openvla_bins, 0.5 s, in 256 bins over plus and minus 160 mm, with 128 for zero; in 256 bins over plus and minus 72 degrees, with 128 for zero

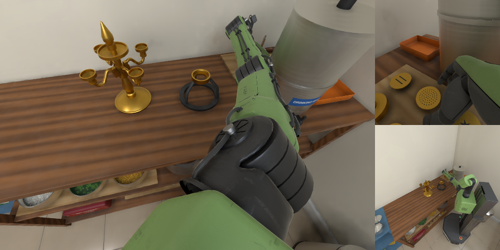R 354 -286 736, 47 19 86, 55 70 -45, 45, tips 16 6 124, 16 88 125, 6 43 75, -10 40 66. Base. Camera 508, 0 -56 -83

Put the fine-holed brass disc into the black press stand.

146 141 147 127 127 124 119 128 128 128 128 128 128 128 128 128 128 128 128 128 128 128
